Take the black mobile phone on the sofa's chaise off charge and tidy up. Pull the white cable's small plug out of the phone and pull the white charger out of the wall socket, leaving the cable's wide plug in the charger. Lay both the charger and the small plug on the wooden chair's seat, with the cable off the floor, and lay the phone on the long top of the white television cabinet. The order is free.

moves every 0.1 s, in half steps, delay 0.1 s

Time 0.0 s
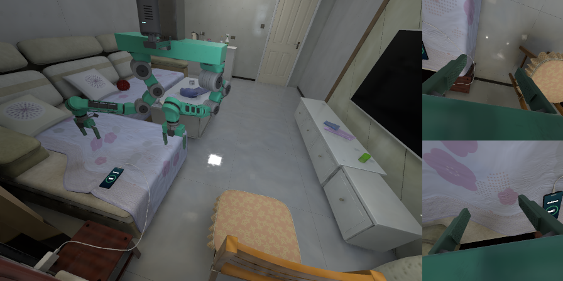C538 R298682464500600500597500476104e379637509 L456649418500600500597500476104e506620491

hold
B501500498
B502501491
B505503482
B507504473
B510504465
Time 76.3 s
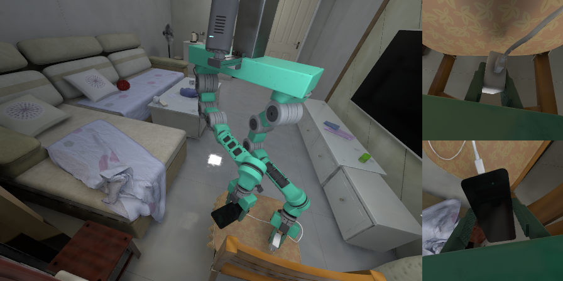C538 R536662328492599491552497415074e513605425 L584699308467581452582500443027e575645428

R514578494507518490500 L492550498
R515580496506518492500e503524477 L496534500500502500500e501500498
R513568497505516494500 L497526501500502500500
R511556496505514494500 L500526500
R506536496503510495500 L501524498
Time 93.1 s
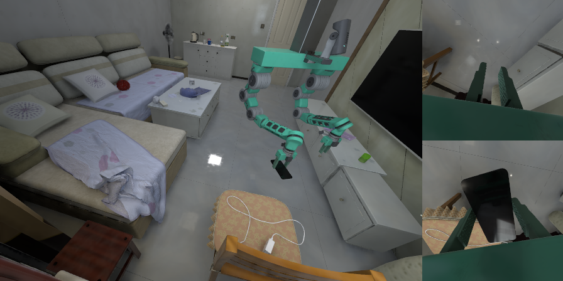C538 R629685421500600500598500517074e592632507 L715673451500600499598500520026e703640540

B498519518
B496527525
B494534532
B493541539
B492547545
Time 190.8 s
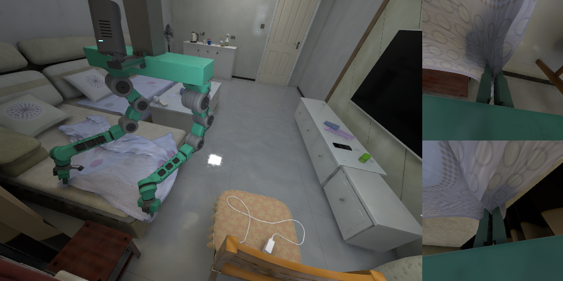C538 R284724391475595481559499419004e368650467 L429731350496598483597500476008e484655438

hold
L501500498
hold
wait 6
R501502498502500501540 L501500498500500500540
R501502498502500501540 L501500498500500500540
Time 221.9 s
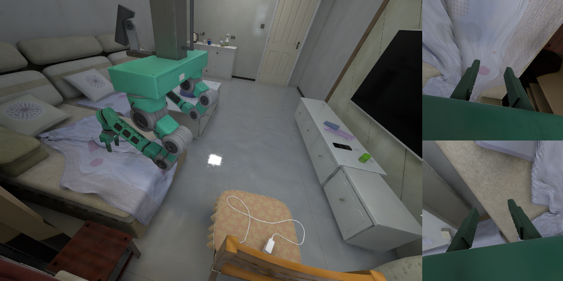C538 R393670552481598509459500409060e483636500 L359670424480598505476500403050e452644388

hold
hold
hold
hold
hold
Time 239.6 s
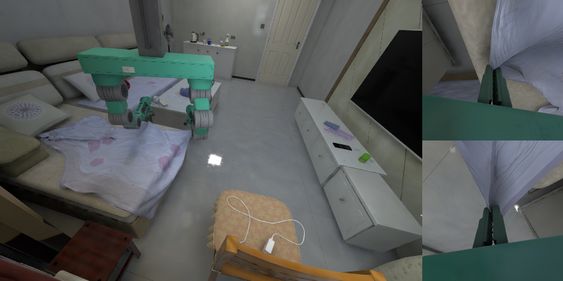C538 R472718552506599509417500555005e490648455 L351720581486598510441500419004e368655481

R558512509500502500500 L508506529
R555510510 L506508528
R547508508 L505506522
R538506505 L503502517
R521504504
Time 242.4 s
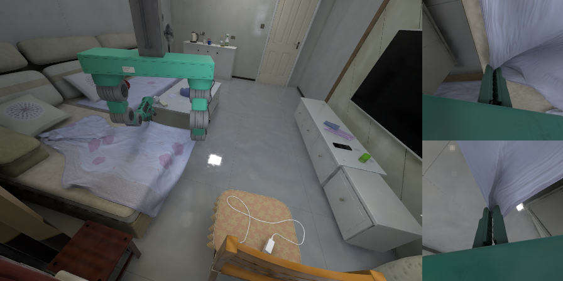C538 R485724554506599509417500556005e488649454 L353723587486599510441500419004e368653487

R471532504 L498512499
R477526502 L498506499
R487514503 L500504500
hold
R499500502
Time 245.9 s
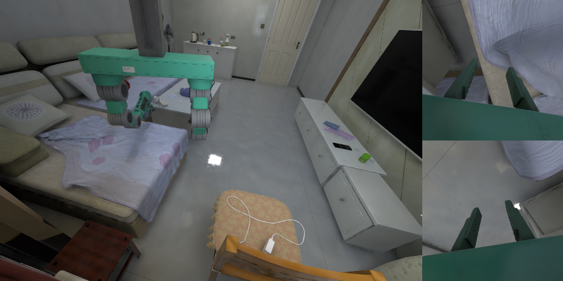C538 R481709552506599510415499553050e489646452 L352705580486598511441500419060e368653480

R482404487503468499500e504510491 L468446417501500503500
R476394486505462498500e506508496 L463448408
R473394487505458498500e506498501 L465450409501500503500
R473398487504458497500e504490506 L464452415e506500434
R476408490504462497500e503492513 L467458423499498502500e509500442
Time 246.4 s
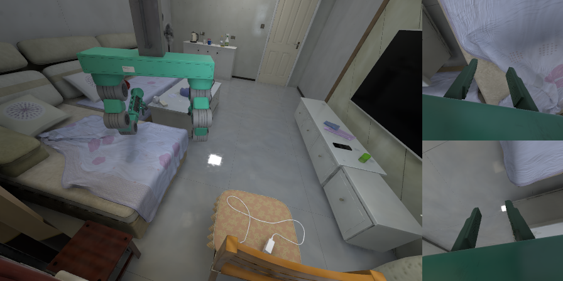C538 R475683548503599515403499525050e490647449 L344691558484598512441501419060e369654462

R481432493503472499500e501498512 L477470442e507500459
R488454496502482501500 L485478463499500502500e506498474
R495478497500492500500 L491492482e504500488
L496498494
hold
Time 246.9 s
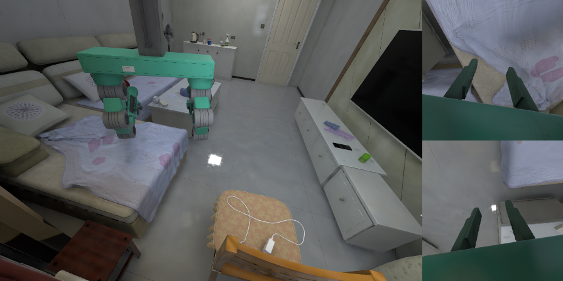C538 R472670546501598518400500507050e491646451 L339685547483598512441500419060e370654452

hold
hold
hold
R501500498
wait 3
B502499500
B508497498
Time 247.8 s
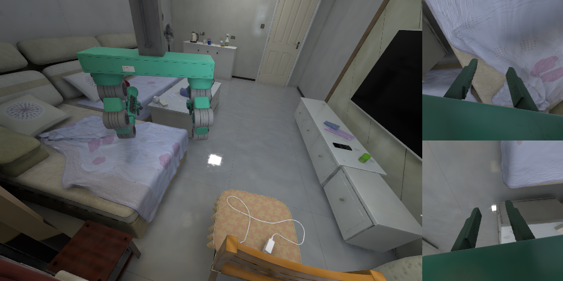C538 R472670546501598517400500507050e491646451 L339685547483598512441500419060e370654452

B518493495
B528489491
B537486489
B546483487
B553481485
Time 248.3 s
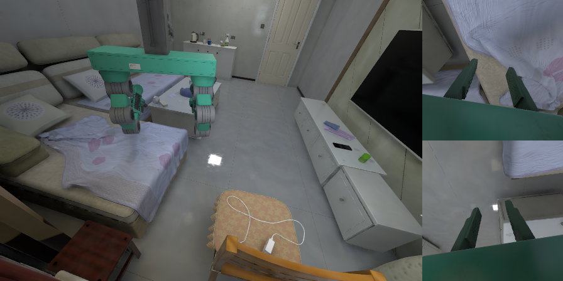C538 R478670559502598517401500510050e494646461 L345685564483598513439500421060e373654465

L502498505 B557481484
R501500503 B561480483
B562480482
B562480482
B560480483
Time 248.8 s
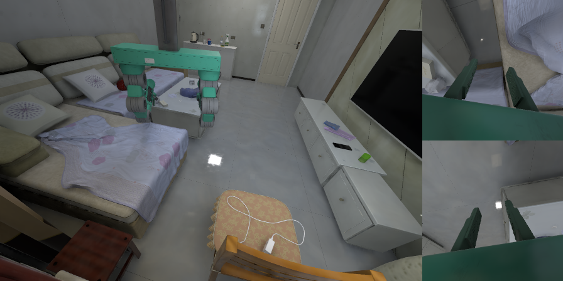C538 R492670590503598517401500517050e501646490 L360685604484598514434500425060e381654502

B558481484
B552483485
B547485487
B538488489
B529491492
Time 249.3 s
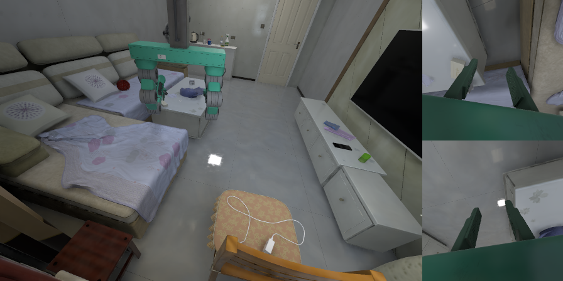C538 R506670617504598517402500522050e509646517 L375685638485598515430500429060e390654536

B519494495
B509497497
hold
hold
hold
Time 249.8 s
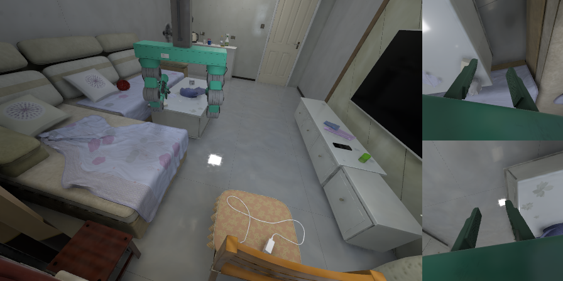C538 R509670622504598517403500524050e512646525 L379685645485598515429500430060e393654547

hold
hold
hold
hold
L487502494500498500490
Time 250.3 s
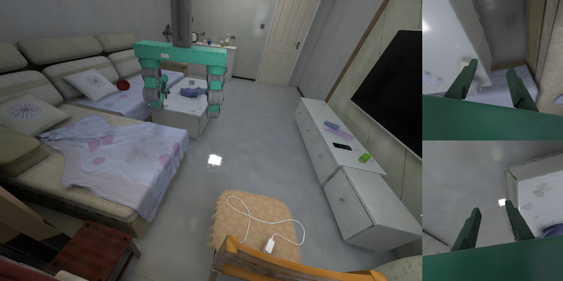C538 R509670622504598517403500524050e512646525 L379685645485598515429500430060e393654546

L472504488501496503500
L447506476503494504500
L422508464504492506500
L400510455504490506500
L391512450503488508500
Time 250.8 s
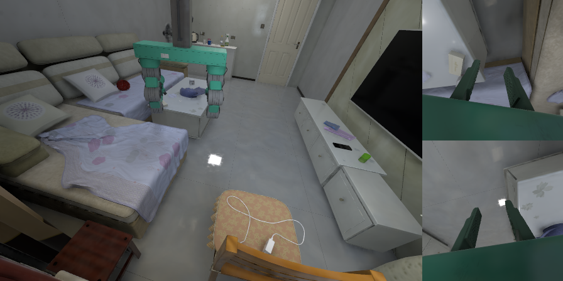C538 R509670622504598517403500524050e512646525 L366686640482597516432499427050e394654542

L386512450505486509500
L386512450505486509500
L384512449505488509500
L385512448505488509500
L386510450505486509500
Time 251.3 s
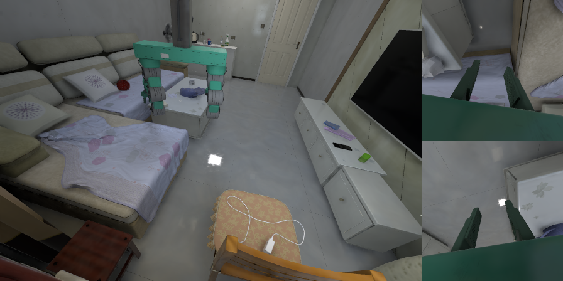C538 R509670622504598517403500524050e512646525 L337690627474595517441498419050e398655537

L384510449505486509500
L384512449505486509500
L384512449505488509500
L386512450505488509500
L384510449505486509500
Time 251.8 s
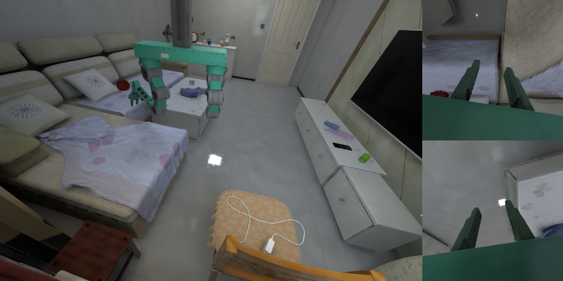C538 R509670622504598517403500524050e512646525 L307693614466592517451498413050e399657542

L386510450505486509500
L384510449504486511500
L383512449504488511500
L386512450505488509500
L384510449505486509500
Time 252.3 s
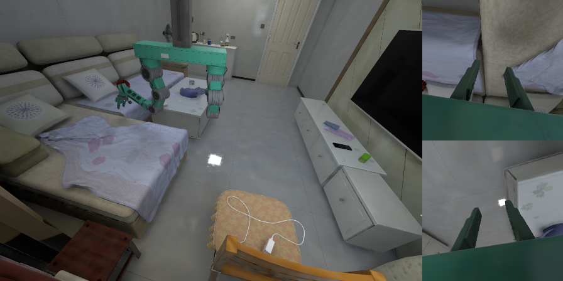C538 R509670622504598517403500524050e512646525 L278696601457589516461498408050e390658549

L386510450505486509500
L395508455505488509500e438502512
L409508459504490506500
L432506471502492505500
L457500483502494505500
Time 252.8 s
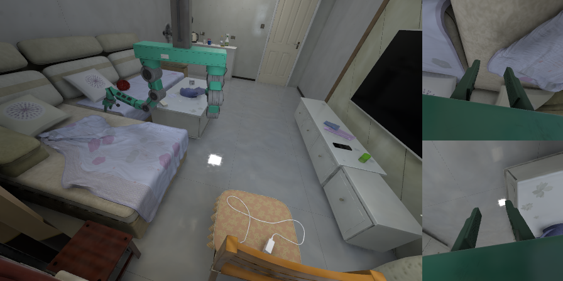C538 R509670622504598517403500524050e512646525 L252699588451586515471500404050e374658553

L480502495
hold
hold
hold
hold
hold
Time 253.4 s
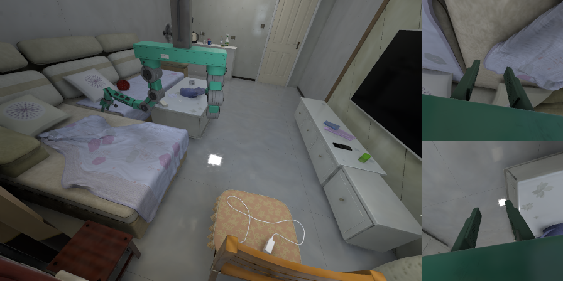C538 R509670622504598517403500524050e512646525 L248699587449585514473500404050e371657553

L491504505
L479512507501502503500
L461522512503502508500
L445530515504500511500
L437534520504500511500
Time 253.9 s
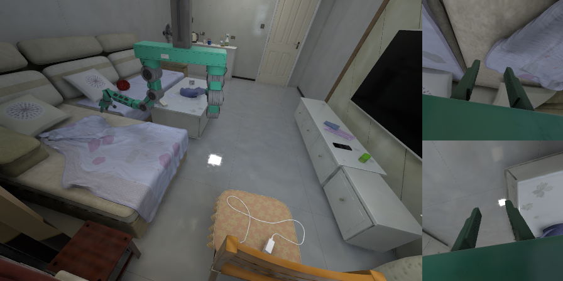C538 R509670622504598517403500524050e512646525 L242702589446583516472500404050e368657554

L431536522504502511500
L432538520503502513500
L437538518503502513500
L450536515503500508500
L463532511502500505500
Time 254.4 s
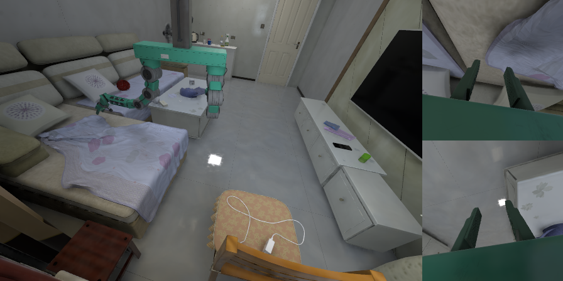C538 R509670622504598517403500524050e512646525 L226712594439577518471500404050e356654557

L471532508
L477532506501500503500
L479532507
L481532506
L484528505
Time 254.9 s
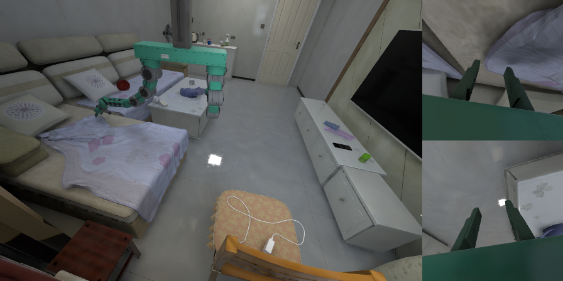C538 R509670622504598517403500524050e512646525 L219720596437576519471500404050e348650559

L487522503
L493512501
hold
hold
hold
hold
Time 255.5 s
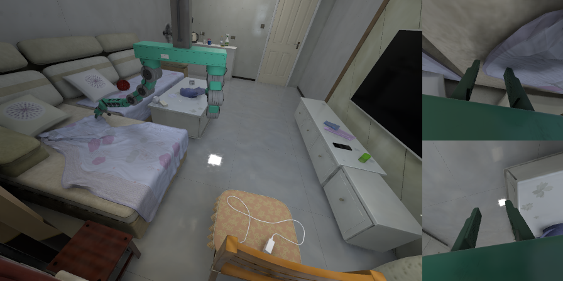C538 R509670622504598517403500524050e512646525 L216724597437576519471500404050e343646561

L499502502500500500460
L499506502500500500460
L497506501500500500460
L496506503
L496508503
L497510501
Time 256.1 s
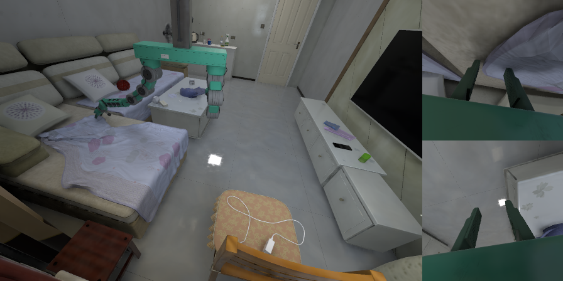C538 R509670622504598517403500524050e512646525 L216724597437575519471500404050e342646561

L499510502
L501510503501502498460
L504510506501502498490
L504508506503500499490
L504506504503500499490
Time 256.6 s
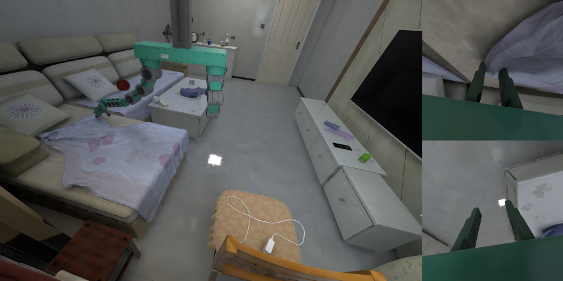C538 R509670622504598517403500524050e512646525 L215725597437575519471499404022e340645561

L504502502500500500493
L501492503500500500491
L497482505500500500477
L493466514
L488454525502502505500
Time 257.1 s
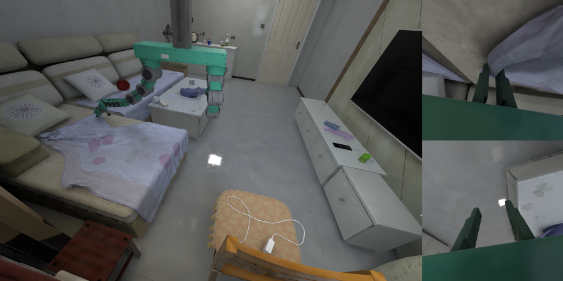C538 R509670622504598517403500524050e512646525 L215724598437575519471500404010e341645562

L480450537503504508500
L472452544504504511500
L466450546505504513500
L465450548505504513500
L468452547505504513500
